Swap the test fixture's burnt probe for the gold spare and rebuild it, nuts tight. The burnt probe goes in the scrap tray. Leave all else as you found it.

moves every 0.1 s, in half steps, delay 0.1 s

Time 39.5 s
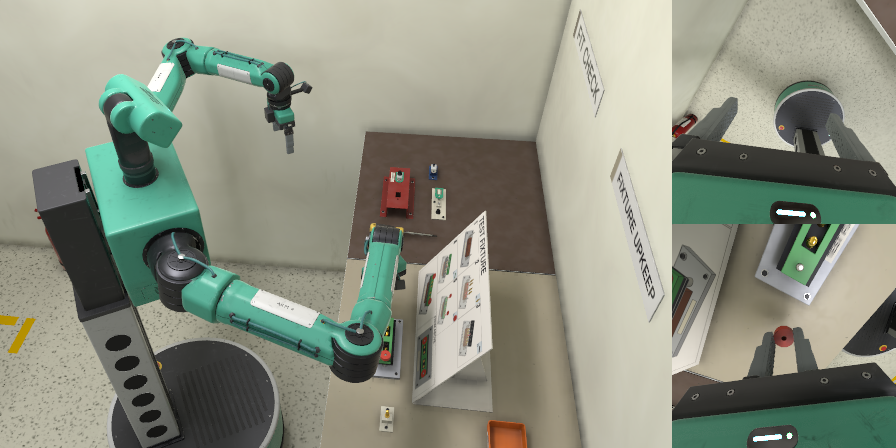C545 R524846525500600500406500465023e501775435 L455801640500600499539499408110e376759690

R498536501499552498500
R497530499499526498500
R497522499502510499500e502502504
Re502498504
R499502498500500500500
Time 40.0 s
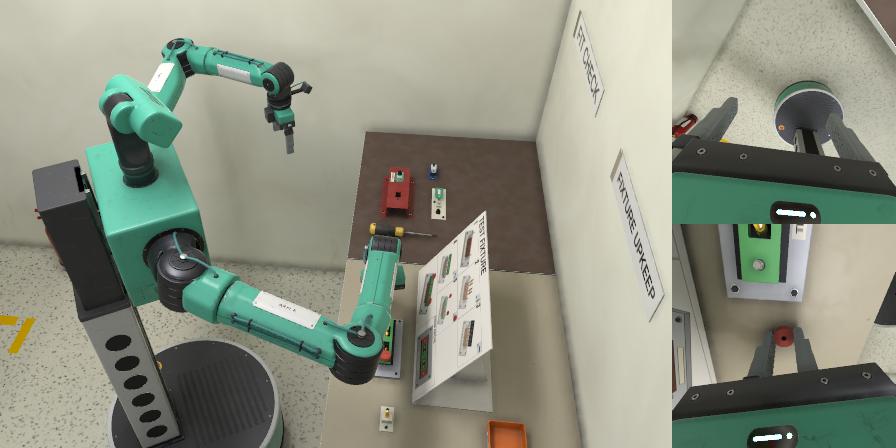C545 R524853525500600501401500489023e502778436 L455801640500600499539499408110e376759690

hold
hold
R499500498500500500518
R499496498
R499476498500504500500
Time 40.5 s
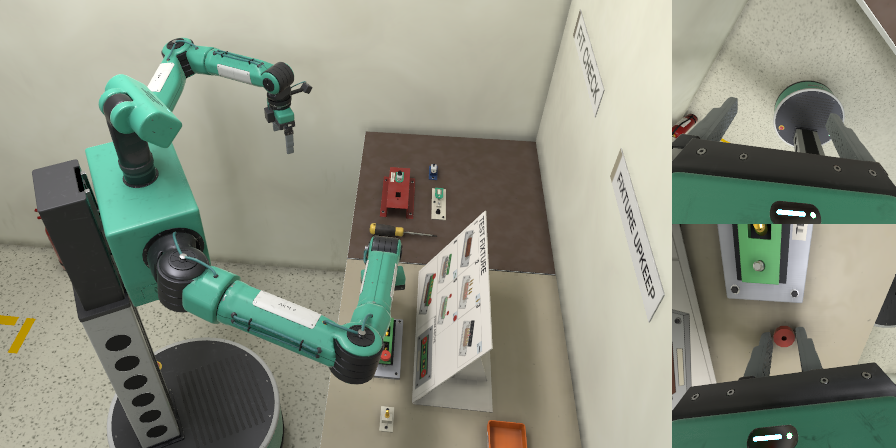C545 R524853525500600500401500488041e502778436 L455801640500600499539499408110e376759690

R499454498500512500500
R498440490500530500500
R497438479500552500500
R499448461499574498500
R498462445499588498500
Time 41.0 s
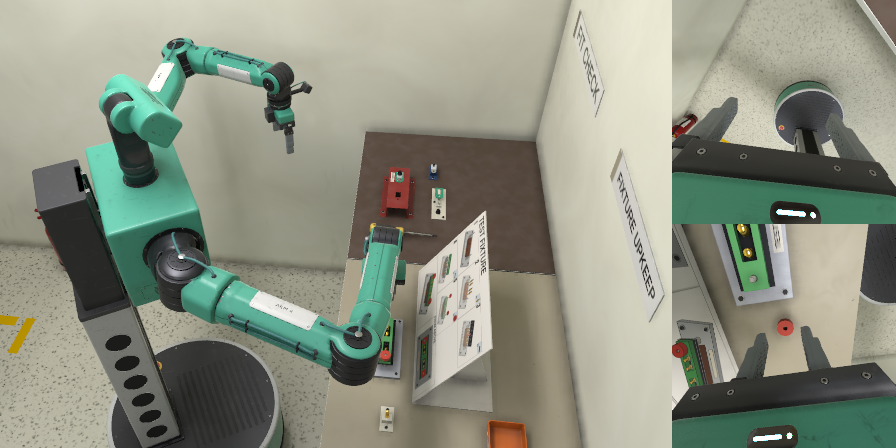C545 R524839521500600500403500524041e500773431 L455801640500600499539499408110e376759690

R498478439498596501500
R499484441498600501503e475494457
R499490443498600501500e475490457
R499490447500598500500
R498492448500598500500
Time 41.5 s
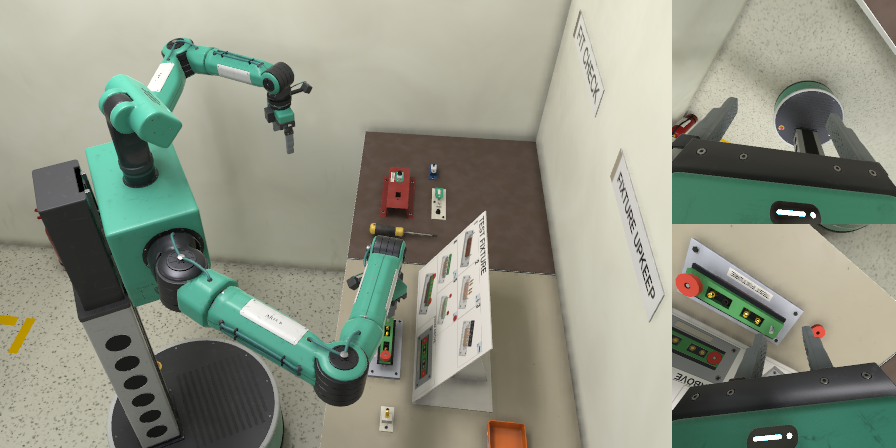C545 R524836506500600500457500590044e492771418 L455801640500600499539499408110e377760690

R498490448499600498500
R498494444497600499500
R499494441498600501500e469490462
R499494436500598500500
R497496433500592500500
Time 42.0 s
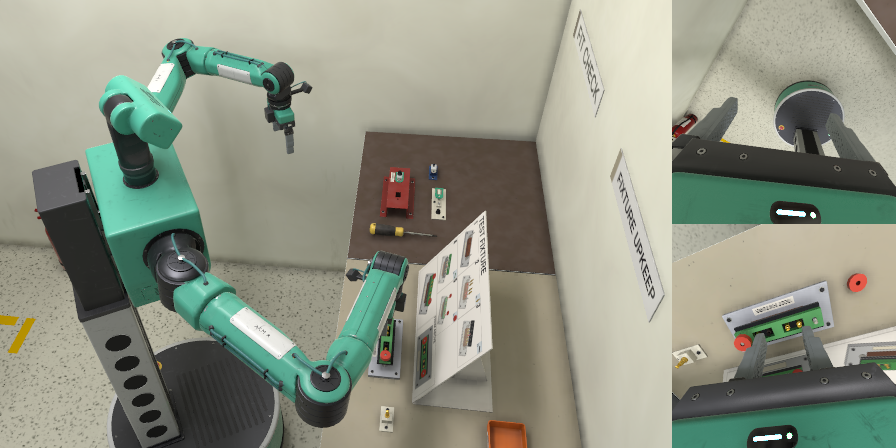C545 R524834491500600500543500590044e483770407 L455801640500600499539500408110e377759690

R496498431498576501500
R497500437498558501500
R497510457500534500500
R499518474500516500500
R499514489
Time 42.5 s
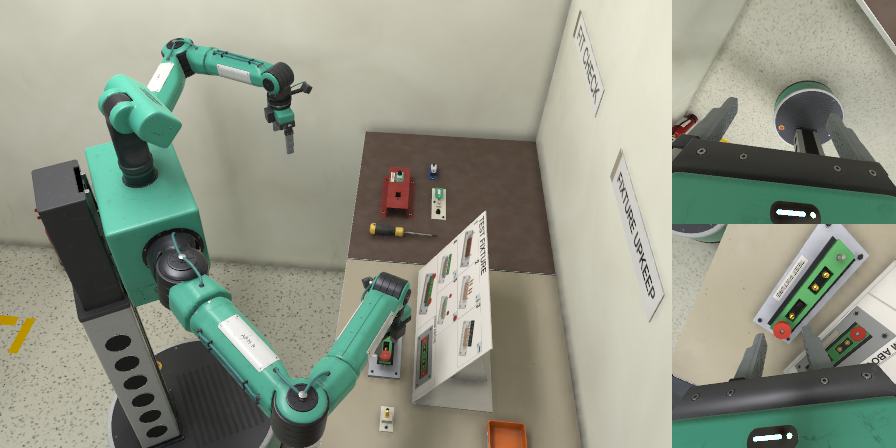C545 R523836478500600500578500562044e475769399 L455801640500600499539500408110e377759690

hold
hold
hold
hold
R497510499499500498494
R497522499
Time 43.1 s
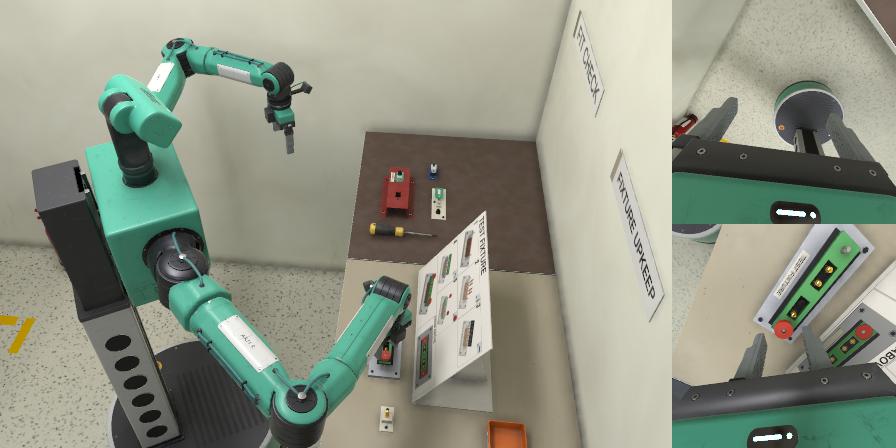C545 R524838477500600500579500562044e474770399 L455801640500600499539500408110e377759690

R496526500
R498520501
R498510501
hold
hold
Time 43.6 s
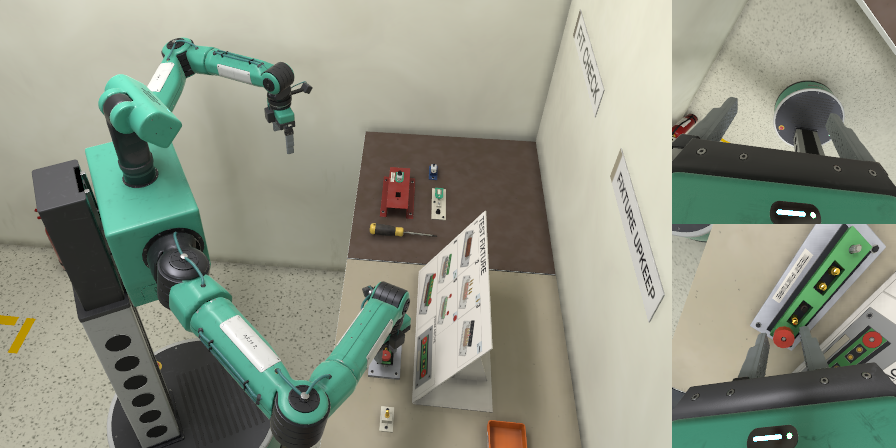C545 R523842477500600500579500562038e475771399 L455801640500600499539500408110e377759690

R497498499500500500475
R497498499500492500500
R499498498500452500500
R499498498503406501500
R500498500503382501500e504498503
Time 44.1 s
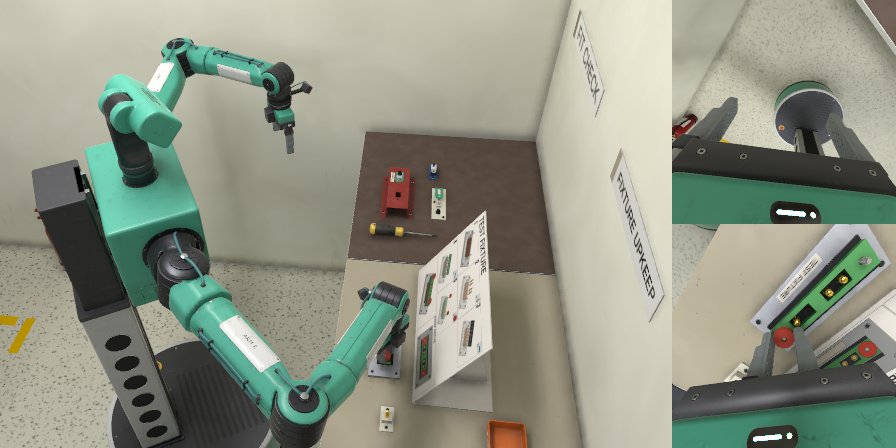C545 R523842477500600500554500584025e475771399 L455801640500600499539499408110e377759690

R500498500502378499500
R500498500502378499500
R500498500502376499500
R500498500502376499500e504494503
R500498500502378499500
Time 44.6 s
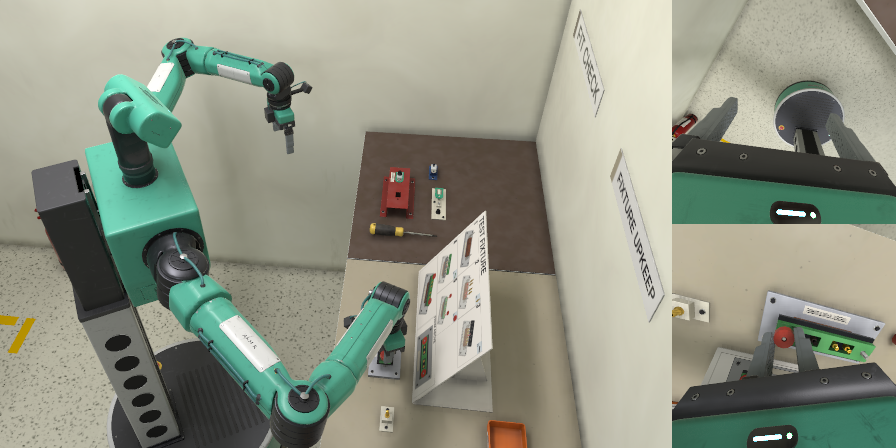C545 R523842477500600499449501586025e475770400 L455801640500600499539500408110e377759690

R500498500503378501500
R501498502503376501500
R499498503503376501500
R499498503503376501500e504498503
R499498503504376503500
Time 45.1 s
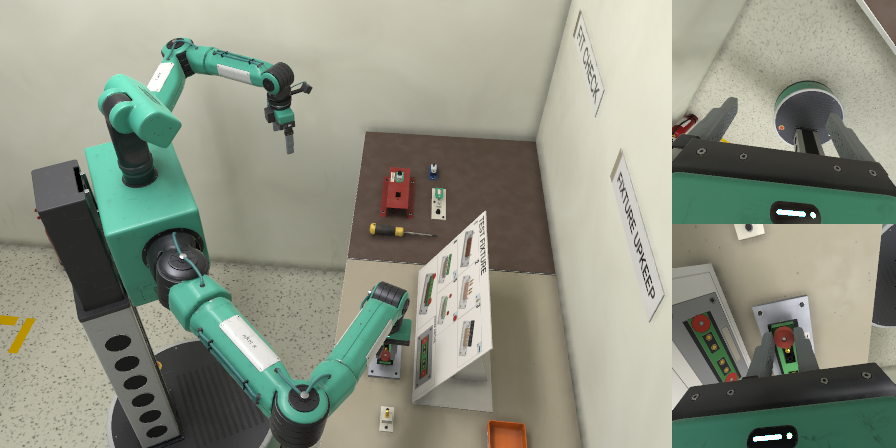C545 R524842477501600499400501494025e475770399 L455801640500600499539500408110e377759690

R499498503502378504500
R499498503501378502500
R499498503501376502500e506492504
R496498502501376502500
R496498502501376502500
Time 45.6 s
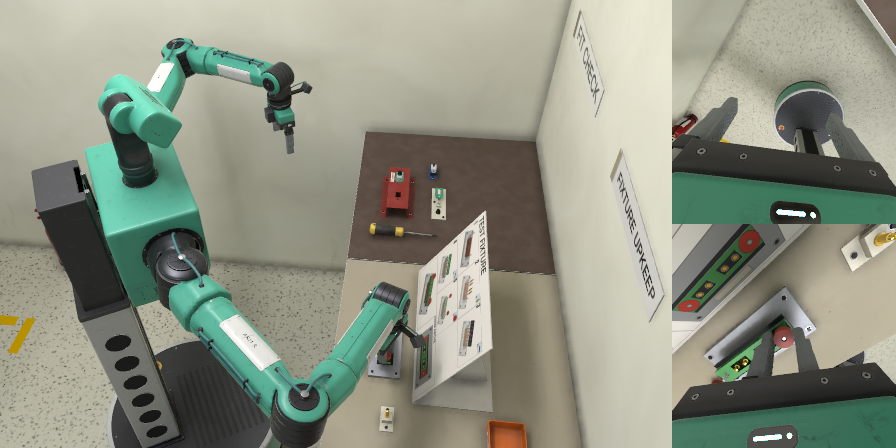C545 R524842477500600500461500408025e475769400 L455801640500600499539500408110e377759690

R496498502503378501500
R496498502503378501500
R496498502502378499500
R496496502503384501500e504498503
R496498502501426502500
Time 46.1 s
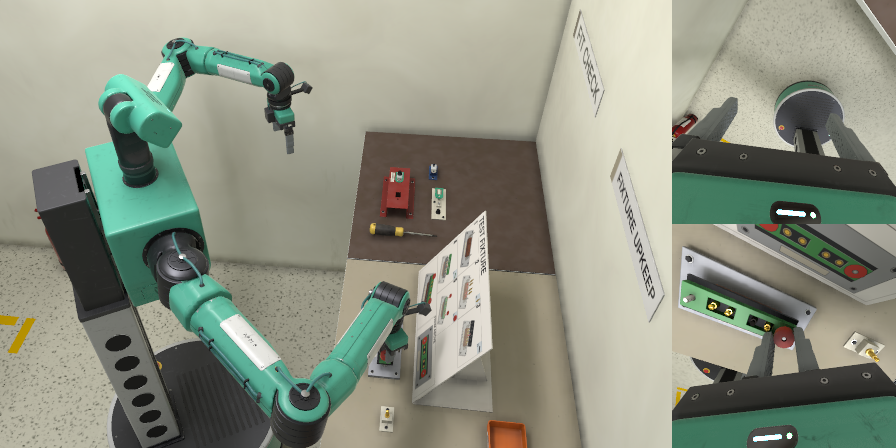C545 R524842477500600500563499422025e475769400 L455801640500600499539500408110e377759690

R498498501501470502500
hold
hold
R497498499502502499510
hold
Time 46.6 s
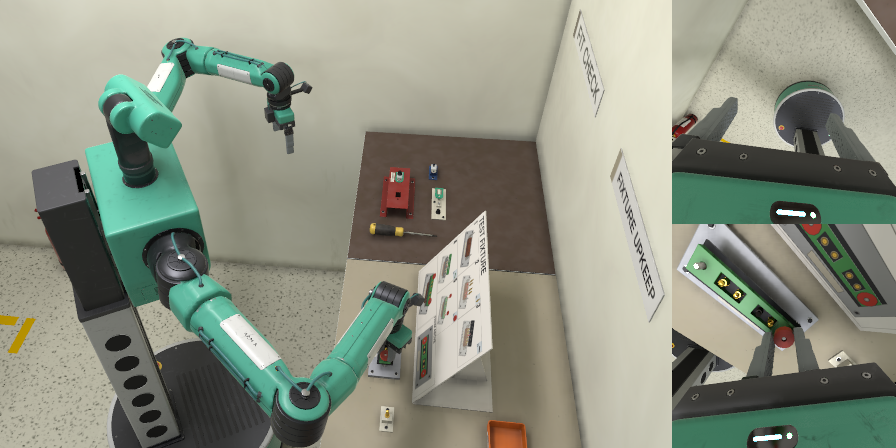C545 R524842477500600500572499431026e475769400 L455801640500600499539500408110e377759690

hold
hold
R498498501500508500500
R498498501498550501500
R498498501498594501500
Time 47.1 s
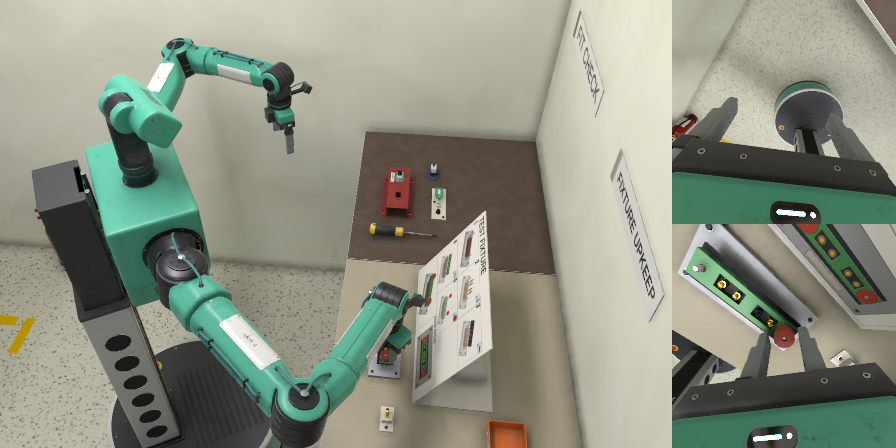C545 R524842477500600500562500421035e475769400 L455801640500600499539500408110e377759690

R498498501500620500500e504498503
R499498498499624498500
R499496498499624498500
R497498499500624500500
R498498501500626500500
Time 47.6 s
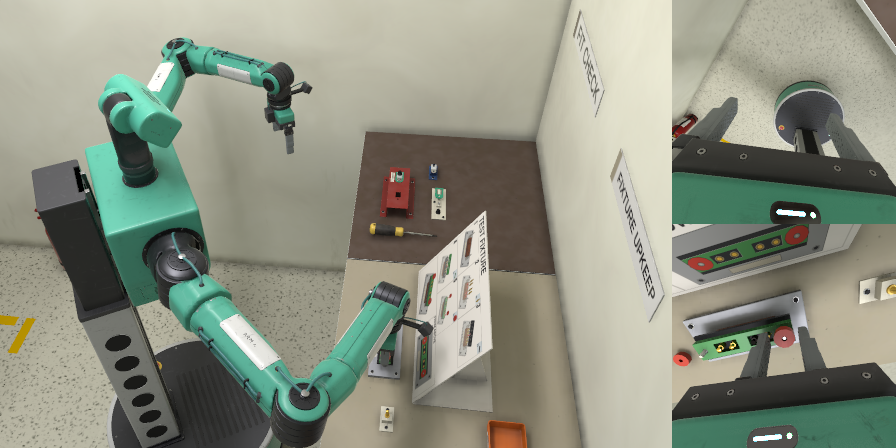C545 R524842477500600500459500409035e475770399 L455801640500600499539500408110e377759690

R497500499500626500500e504498503
R498498501499626498500
R498496501499626498500
R497498499500624500500
R497498499500624500500
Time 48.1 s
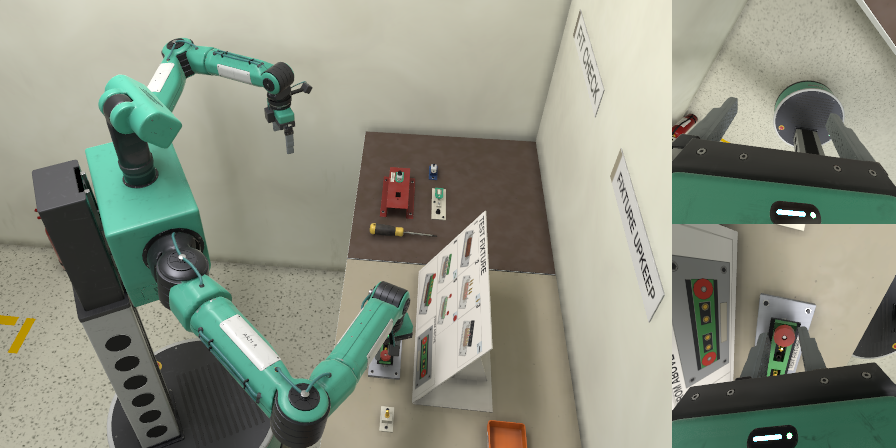C545 R524842477500600500400500498035e475770399 L455801640500600499539499408110e377759690

R497498499498626501500e503498501
R498498501497626499500
R498498501499626498500
R497500499500624500500
R499498498500626500500
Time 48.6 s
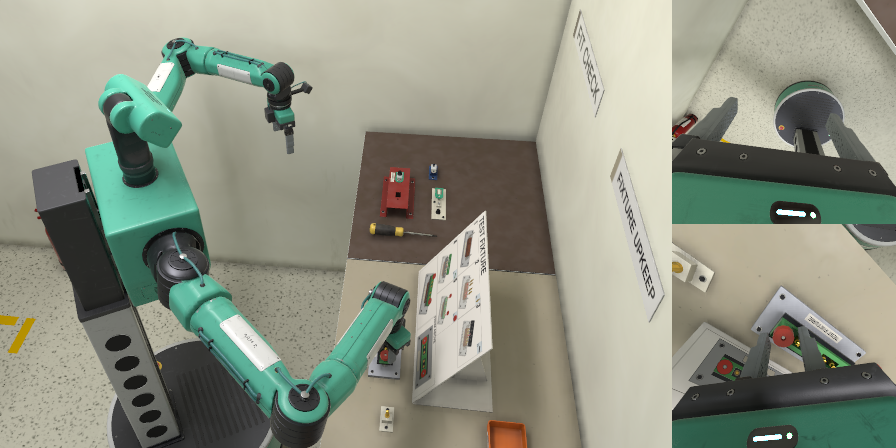C545 R524842477500600500455500589035e475770399 L455801640500600499539500408110e377759690

R497498499498624501500e503500501
R498498501497624499500
R498498501499626498500
R497498499499626498500
R497498499500626500500e504498505
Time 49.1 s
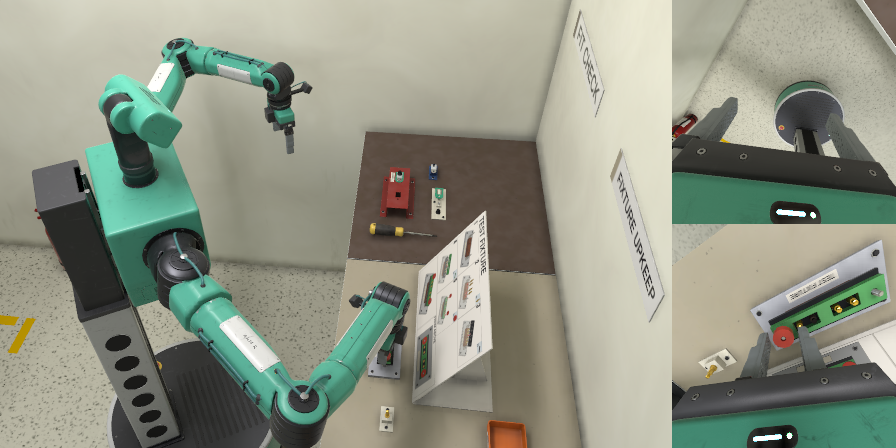C545 R524842477501600500561499579035e474771399 L455801640500600499539500408110e377759690

R498498501498624501500
R498498501498616501500
R498498501500576500500
hold
R497498499
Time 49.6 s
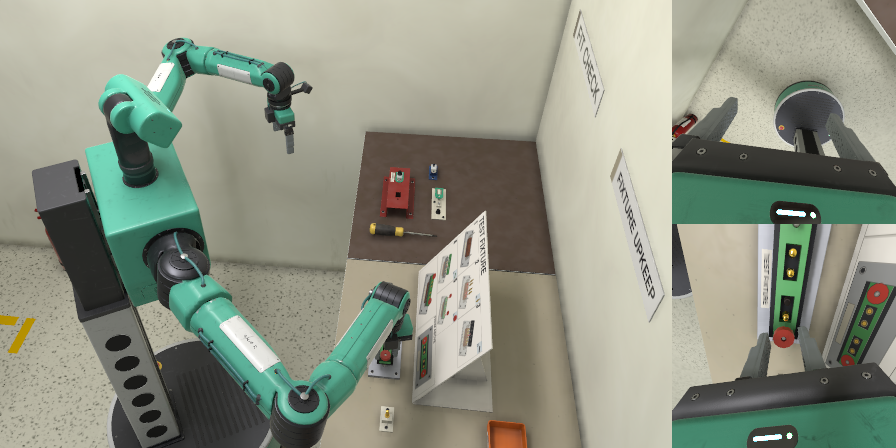C545 R524842477500600500599500513035e475771399 L455801640500600499539500408110e377759690

R497498499500500500500
hold
hold
R498498501500500500478
hold
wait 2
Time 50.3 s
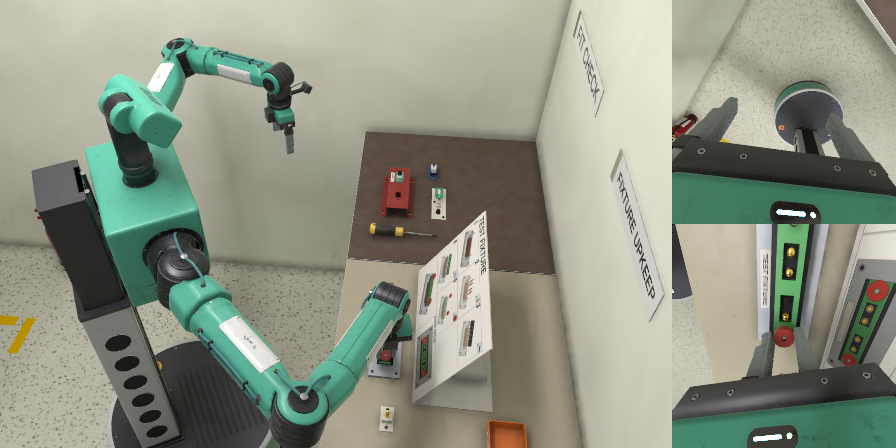C545 R523842477500600500599500512025e475771399 L455801640500600499539500408110e377759690

R497498499500492500500
R497498499500450500500
R497498499500404500500
R497498499500380500500e504498503
R498498501502376499500
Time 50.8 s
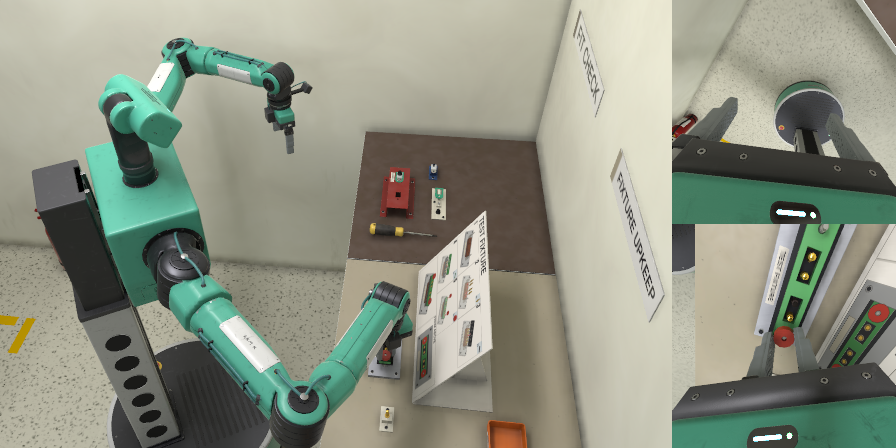C545 R523842477500600500584500555025e475771399 L455801640500600499539500408110e377759690

R500498500502374499500
R500498500502374499500e504498503
R500498500502376499500
R500498500502374499500
R500498500503374501500
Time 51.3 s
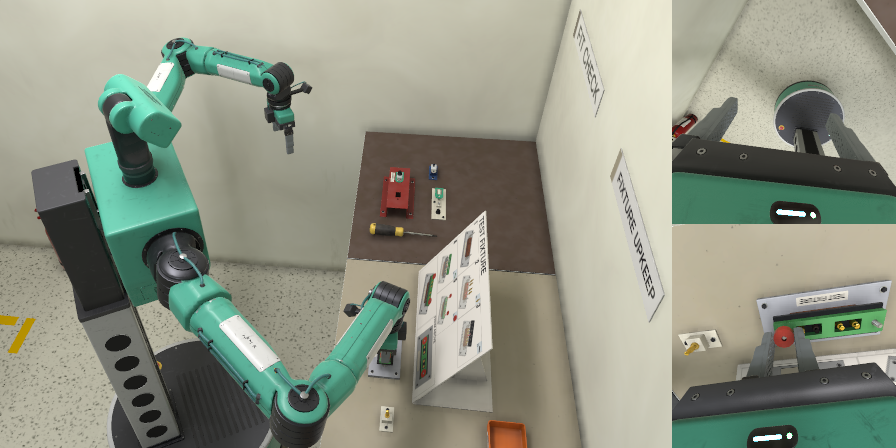C545 R523842477500600500487500599025e475771399 L455801640500600499539500408110e377759690

R500498500503376501500e504496503
R500498500503376501500
R499498503502374499500
R499498503503374501500
R499498503503374501500e503494501
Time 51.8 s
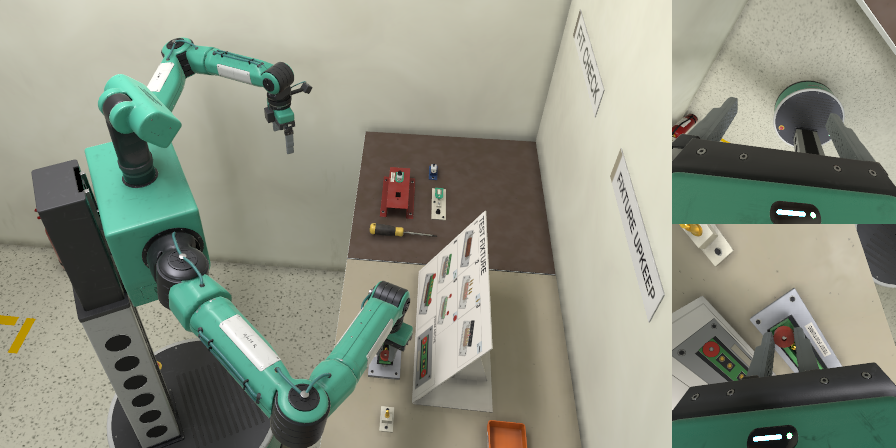C545 R523842477500600499405501531025e475770400 L455801640500600499539500408110e377759690

R499498503503374501500
R499498503503376501500
R499498503503376501500
R498498501501374502500
R498498501501374502500e504498503
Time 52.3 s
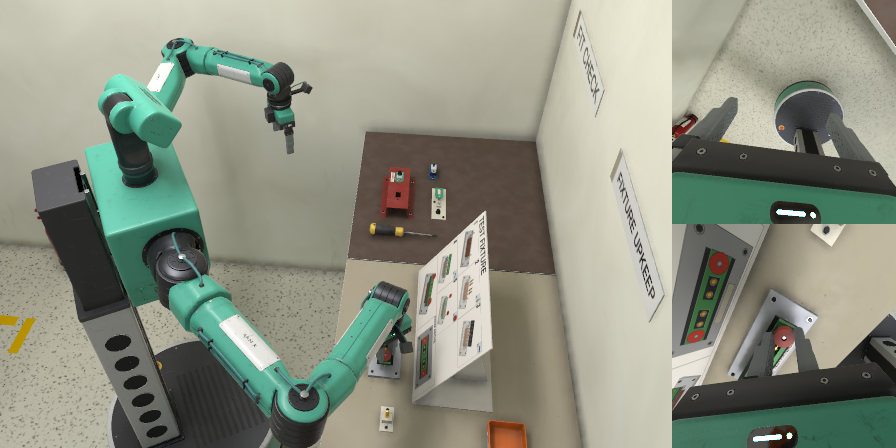C545 R524842477501600500430500428024e475770399 L455801640500600499539500408110e377759690

R498498501501374502500
R496498502501374502500
R496498502500374500500
R496498502502376499500e503496501
R496498502503384501500
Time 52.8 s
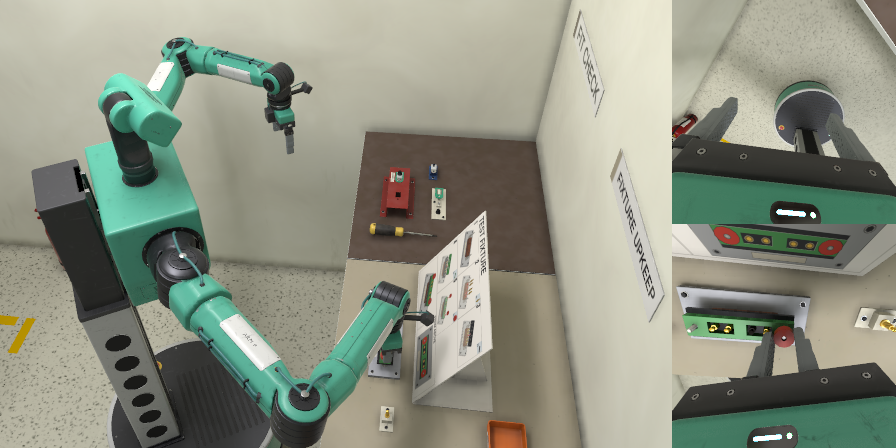C545 R524842477500600500535499406024e475769399 L455801640500600499539500408110e377759690

R498498501501424502500
hold
R498498501502494499500
hold
hold
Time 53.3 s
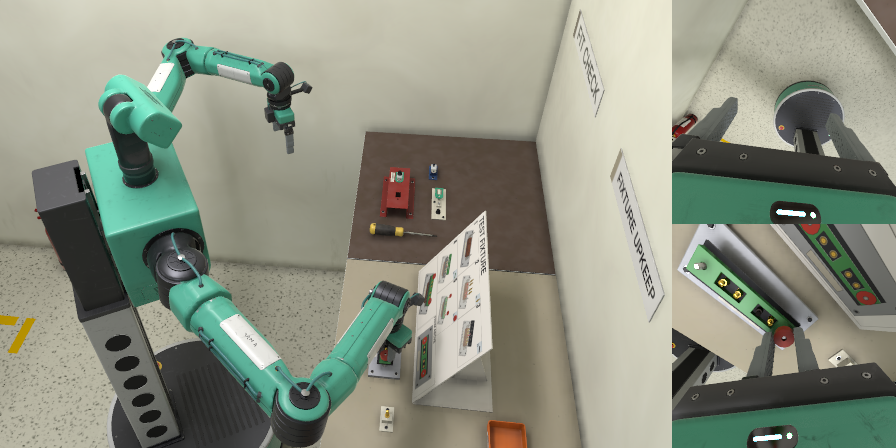C545 R524842477500600500572500431024e475769399 L455801640500600499539500408110e377759690

R498498501500500500510
hold
hold
R497498499
R497498499500510500500
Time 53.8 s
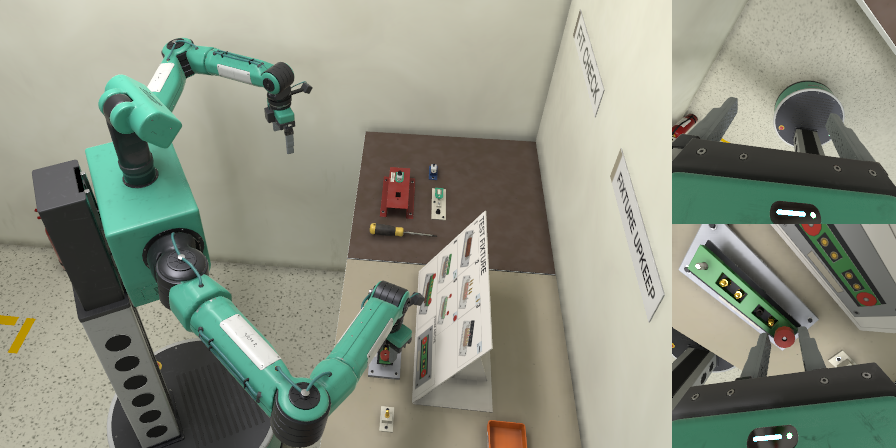C545 R524842478500600500573500431034e475769400 L455801640500600499539500408110e377759690

R497498499500550500500
R497498499500596500500
R498498501500620500500e504498503
R500498500500624500500
R500498500500626500500
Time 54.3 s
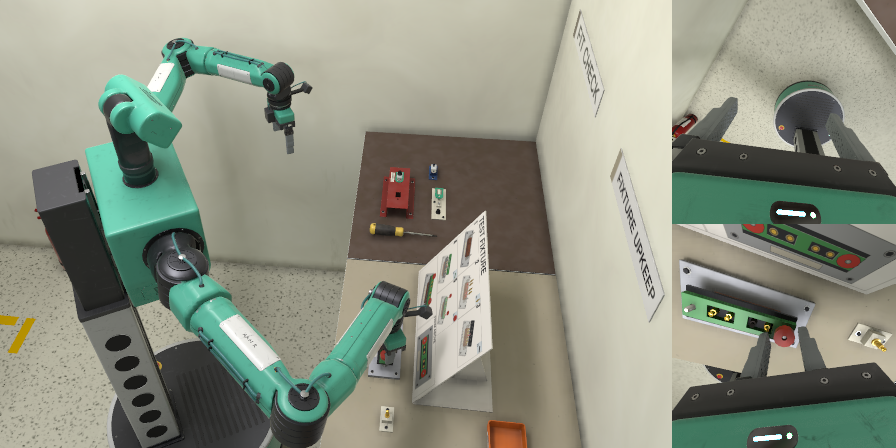C545 R523842478500600500513500401034e475769400 L455801640500600499539500408110e377759690

R497500499498626501500
R497498499497624499500
R497498499499624498500e504498505
R498498501499626498500
R498496501500626500500
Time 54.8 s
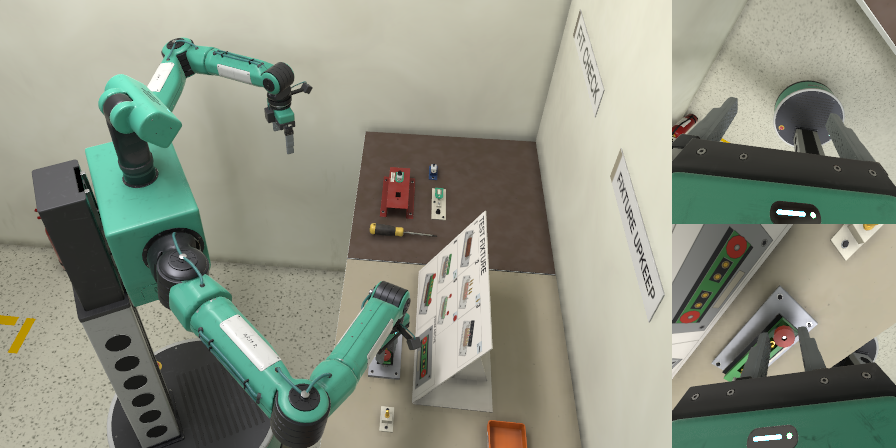C545 R524842477500600500416500445034e475769400 L455801640500600499539500408110e377759690

R497498499500626500500
R499498498500626500500
R497498499499624498500e504498505
R497498499497624499500
R498498501497624499500
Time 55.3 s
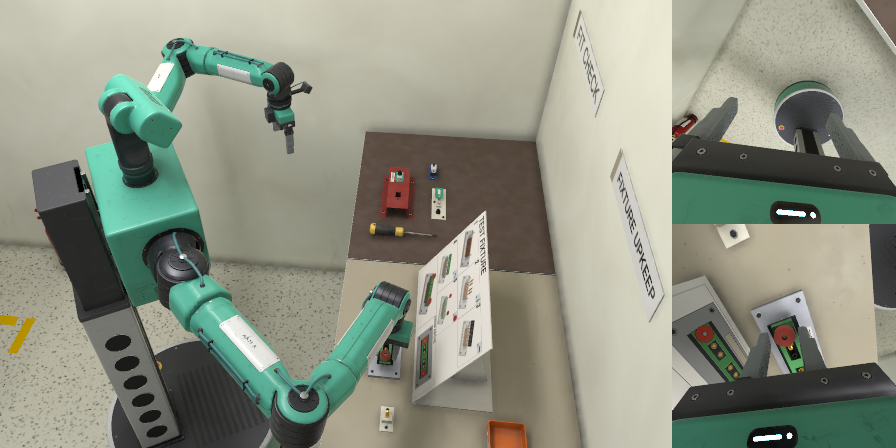C545 R523842477500600500414500552034e475770399 L455801640500600499539500408110e377759690

R498500501500626500500
R498498501500626500500
R497498499500626500500e504496503
R497498499497624499500
R497498499497624499500
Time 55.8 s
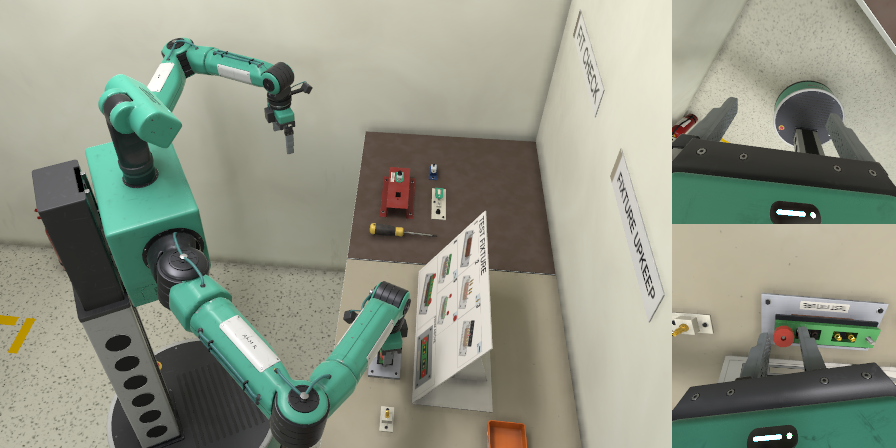C545 R523842477500600500510500600034e475770399 L455801640500600499539500408110e377759690

R496498502500624500500
R498498501500626500500
R497498499497626499500
R497498499497618499500
R498498501500576500500
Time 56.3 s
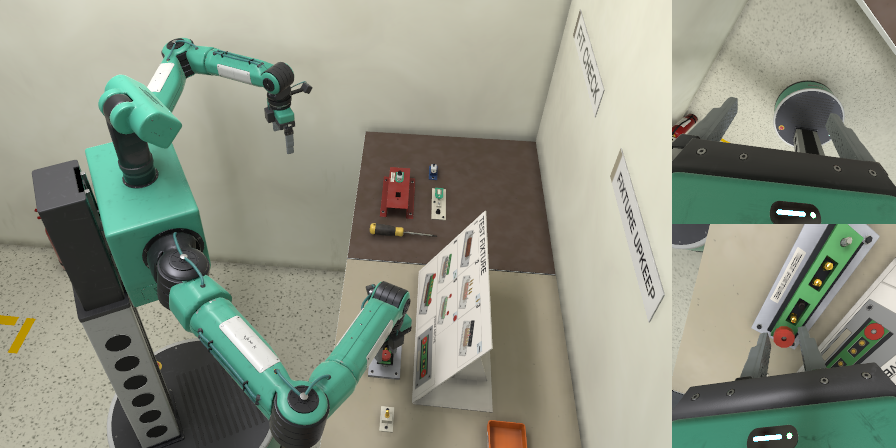C545 R523842477500600500594500535034e475771399 L455801640500600499539500408110e377759690

hold
R500498500500504500500
hold
R497498499500500500478
hold
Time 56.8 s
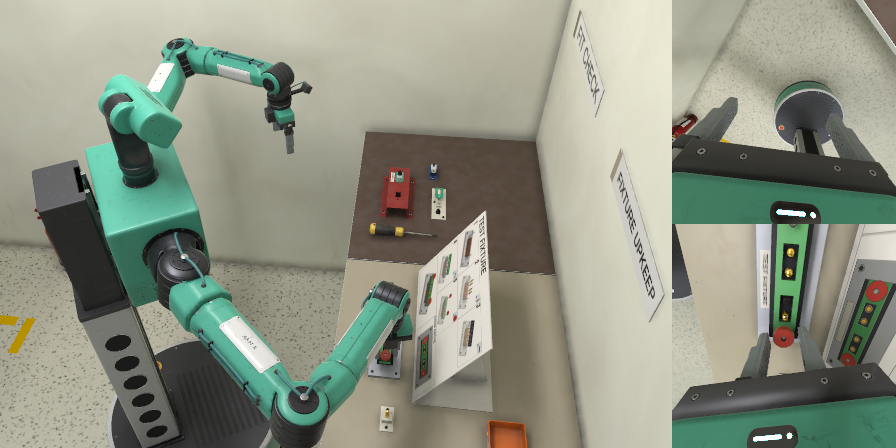C545 R524842477500600500599500512031e475771399 L455801640500600499539500408110e377759690

hold
hold
R498498501500492500500e507494506
R498498501500450500500e507492506
R498498501500404500500
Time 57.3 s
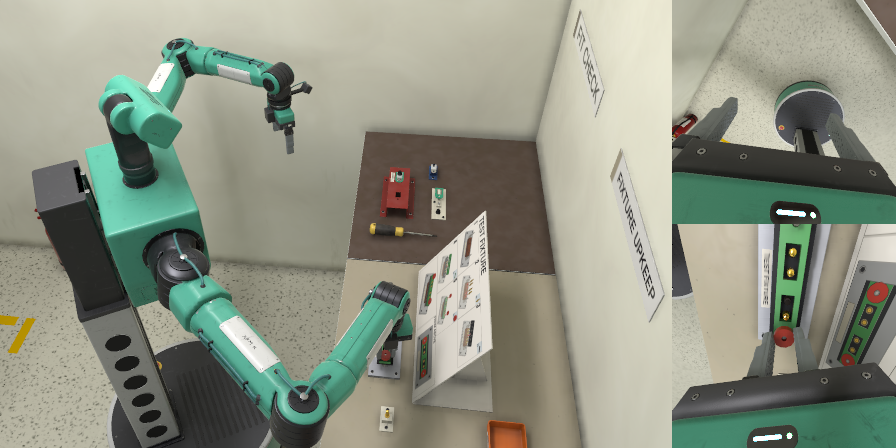C545 R523842477500600500597500526024e475770399 L455801640500600499539500408110e377760690

R497498499502380499500
R497498499502376499500
R497498499500374500500
R498498501500374500500
R498498501501374502500e507494506
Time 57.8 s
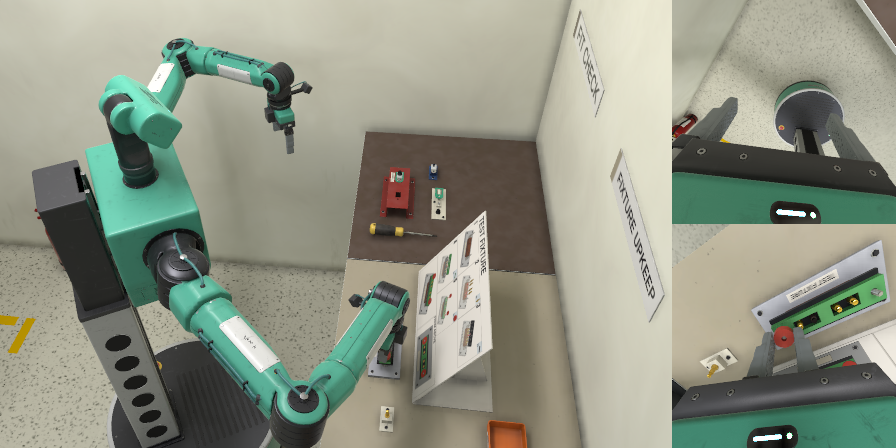C545 R523842477500600500521500598024e475771399 L455801640500600499539500408110e377759690

R500498500503374501500
R500498500502374499500
R500498500502376499500
R498498501502374499500
R498498501503374501500e504496503
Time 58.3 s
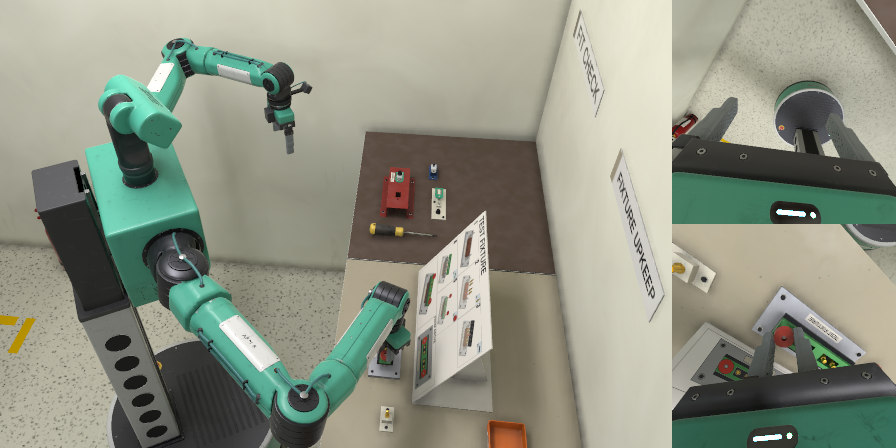C545 R523842477500600499421501561024e475770399 L455801640500600499539500408110e377759690

R498498501503374501500
R498498501503376501500
R498498501503374501500
R498498501501374502500
R498498501500374500500e507492506
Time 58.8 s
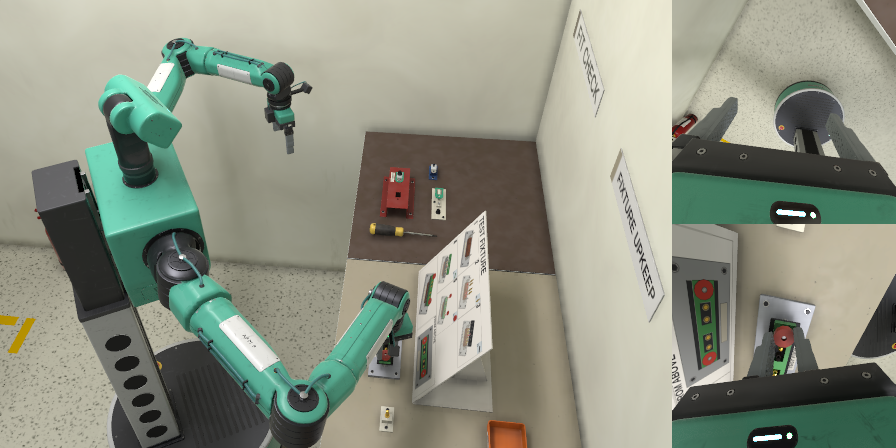C545 R524842477500600500411500455024e475770399 L455801640500600499539500408110e377759690

R498498501501376502500
R498498501501376502500
R498498501500376500500
R498498501502374499500
R498498501502374499500
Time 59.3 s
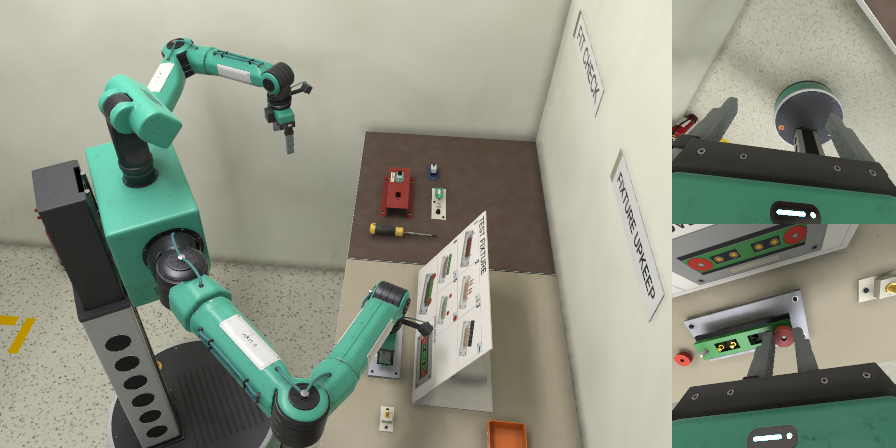C545 R524841477500600500502500400024e475769399 L455801640500600499539500408110e377759690

R498498501501374502500
R498498501500382500500e507492506
R498498501500424500500
R498498501502470499500
hold
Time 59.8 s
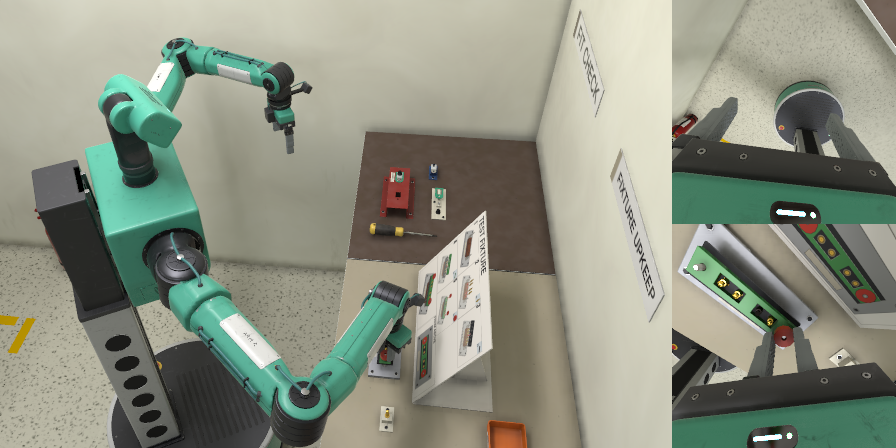C545 R523841477500600500572500431023e475768400 L455801640500600499539500408110e377759690

hold
R498498501500500500512
hold
hold
hold
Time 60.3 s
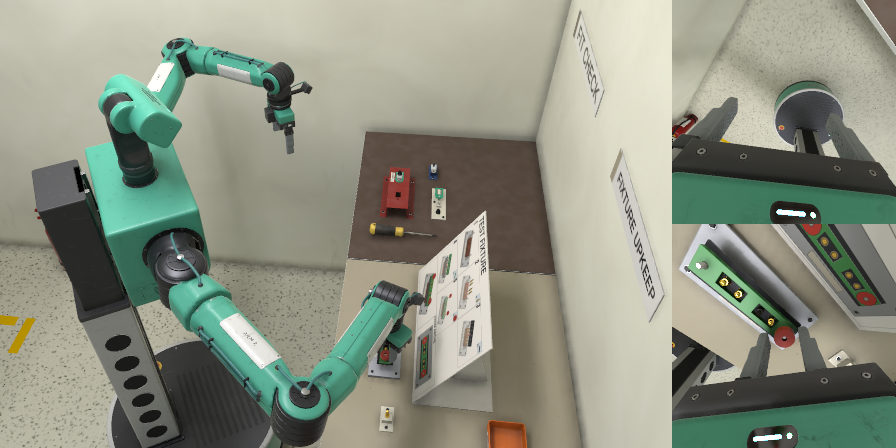C545 R524841478500600500573500431035e475768400 L455801640500600499539500408110e377759690

R497498499500510500500
R497498499500550500500
R498498501500596500500
R500498500500620500500
R497498499499624498500
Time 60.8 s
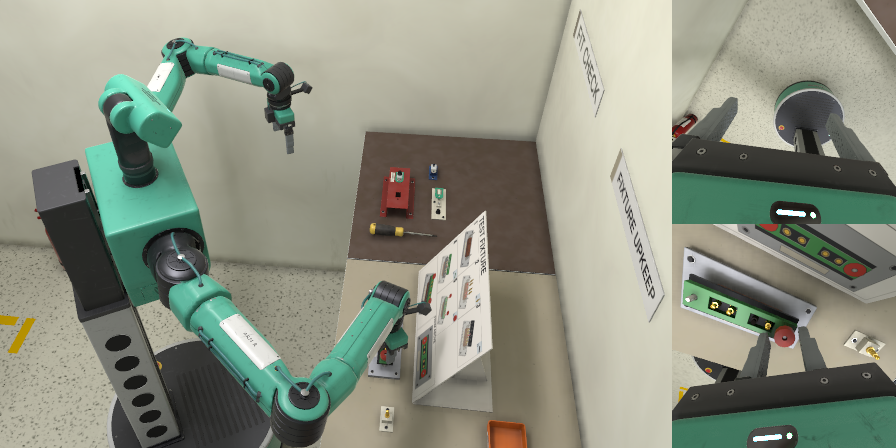C545 R524841478500600500524500403035e475769400 L455801640500600499539500408110e377759690

R497498499499624498500
R498498501500626500500e504500503
R497498499500626500500
R498498501500626500500
R497498499500624500500
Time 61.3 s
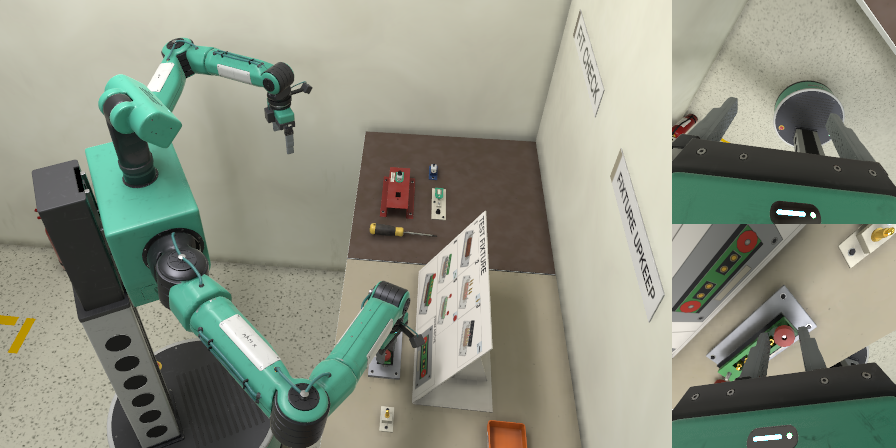C545 R524841477500600500423500436035e475770399 L455801640500600499539500408110e377759690

R497498499498624501500e504500503
R497498499498626501500
R498498501499626498500
R498500501499626498500
R497498499499626498500e504498503
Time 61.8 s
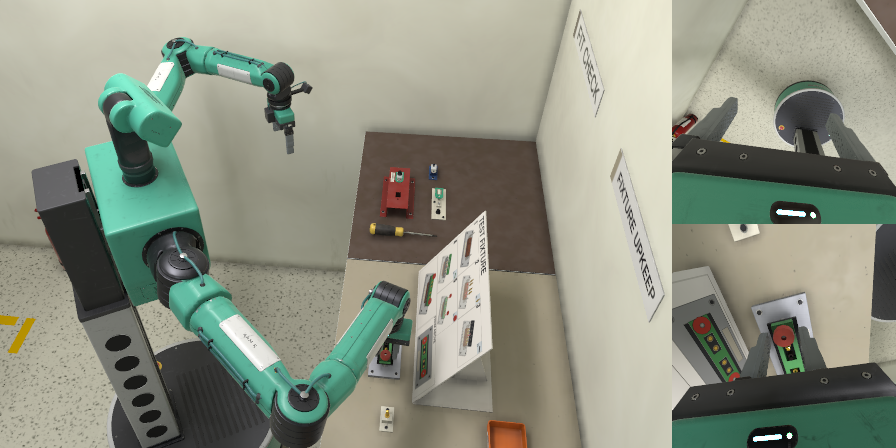C545 R523841477500600500409500542035e475770399 L455801640500600499539500408110e377759690

R498498501500624500500
R498496501500624500500
R497498499498626501500
R497498499497626499500
R498498501497624499500e507498506
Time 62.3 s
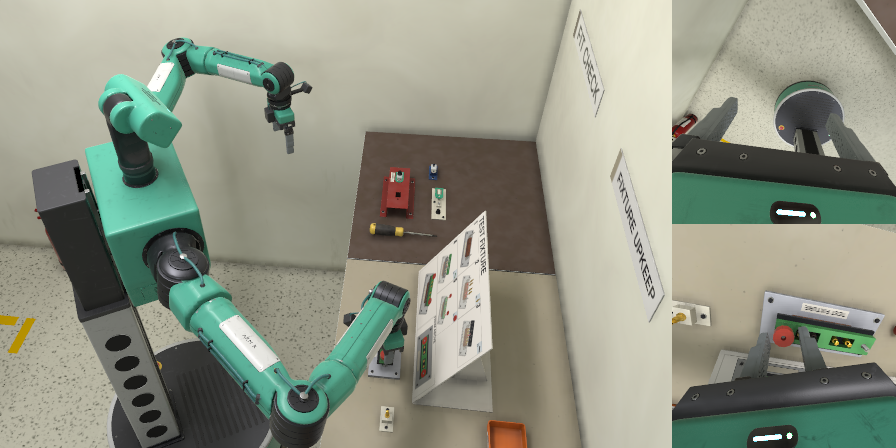C545 R523841477500600500499500600035e475771399 L455801640500600499539500408110e377759690

R498498501500624500500
R500498500500626500500
R497498499500626500500
R497498499497624499500
R497498499497616499500
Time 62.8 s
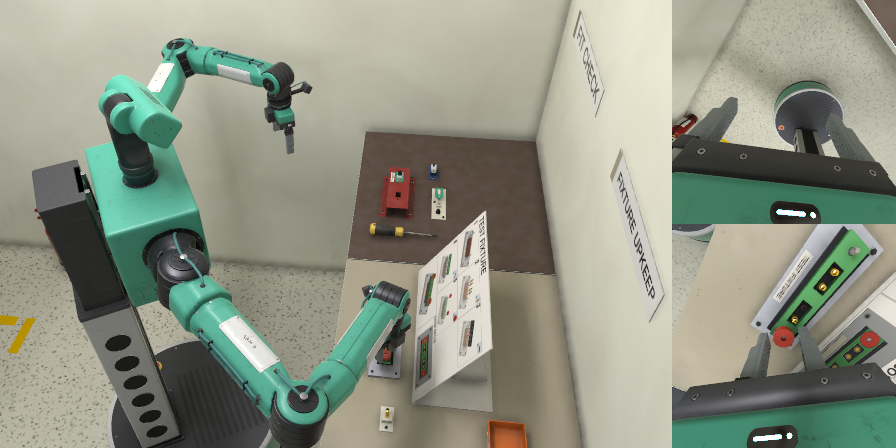C545 R523841477500600500589500545035e475771399 L455801640500600499539500408110e377759690

R498498501500576500500e504498503
R498498501500530500500
hold
hold
R500498500500500500478
hold
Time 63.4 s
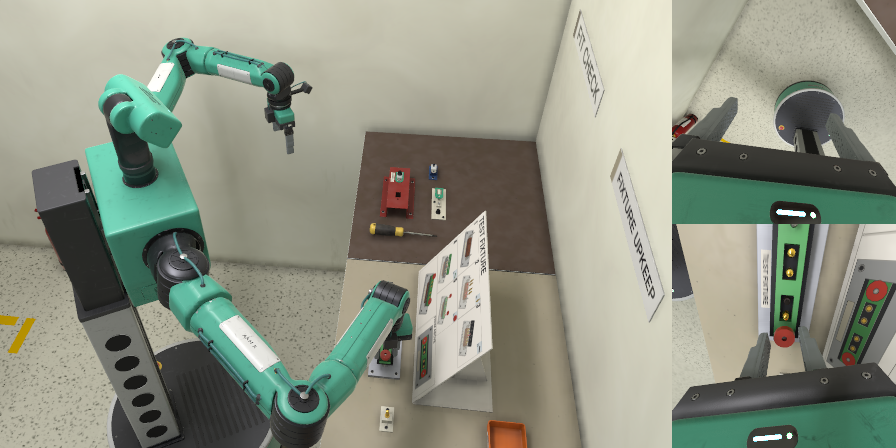C545 R523841477500600500599500513035e475771399 L455801640500600499539500408110e377759690

R497498499
hold
R497498499500492500500
R497498499502450499500
R497498499502404499500
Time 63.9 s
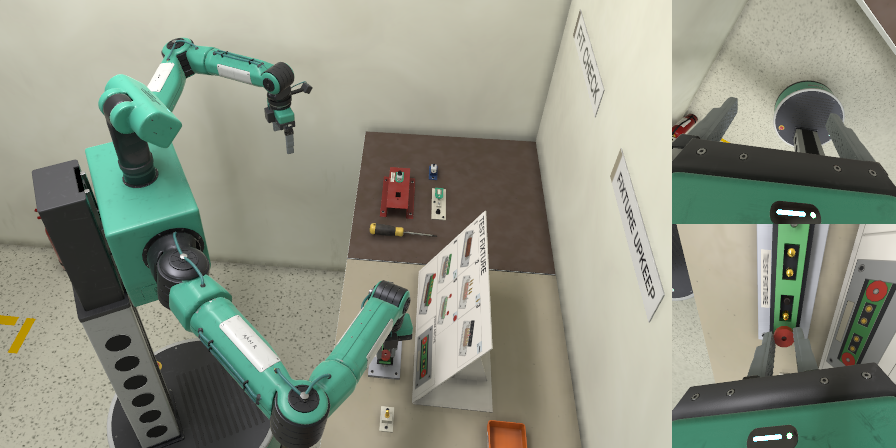C545 R523841477500600500598500518023e475771399 L455801640500600499539500408110e377759690

R497498499502380499500
R498498501500376500500e507496506
R500498500502374499500
R500498500502374499500
R500498500502374499500
